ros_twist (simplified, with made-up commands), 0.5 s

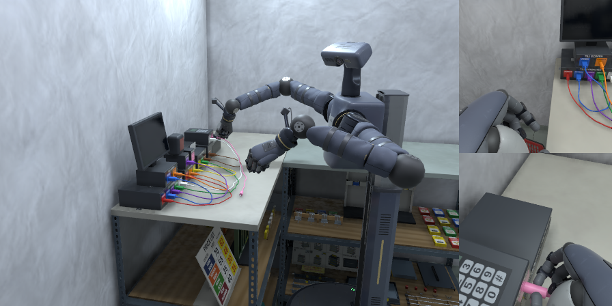R 645 -396 100, 52 19 -83, -14 -94 -31, 0, tips 16 35 106, 18 57 108, 7 45 63, -10 43 56, -22 42 51. L 398 361 204, 18 -47 -86, -94 -34 0, 15, tips 15 -26 124, 15 -68 126, 6 -43 74, -10 -40 66, -22 -40 59. Base. Camera 358 1631 636, 10 -95 -29, -99 -10 0

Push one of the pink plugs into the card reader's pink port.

right_twist: {linear: {x: -0.050, y: 0.011, z: -0.006}, angular: {x: 0.00, y: -0.02, z: 0.00}}
right_gripper: {position: 0.010}
right_thumb: {thumb_x: -0.003, thumb_y: -0.036, thumb_z: 0.010}
right_index: {index_x: -0.007, index_y: 0.038, index_z: 0.011}
right_middle: {middle_x: 0.000, middle_y: -0.002, middle_z: 0.006}
right_ring: {ring_x: -0.001, ring_y: -0.001, ring_z: 0.003}
right_little: {little_x: -0.001, little_y: -0.002, little_z: 0.002}
left_twist: {linear: {x: 0.000, y: 0.000, z: 0.000}, angular: {x: 0.00, y: 0.00, z: 0.00}}
left_gripper: {position: 0.015}
left_thumb: {thumb_x: 0.000, thumb_y: 0.000, thumb_z: 0.000}
left_index: {index_x: 0.000, index_y: 0.000, index_z: 0.000}
left_middle: {middle_x: 0.000, middle_y: 0.000, middle_z: 0.000}
left_ring: {ring_x: 0.000, ring_y: 0.000, ring_z: 0.000}
left_little: {little_x: 0.000, little_y: 0.000, little_z: 0.000}
cmd_vel: {linear: {x: 0.000, y: 0.000}, angular: {z: 0.000}}
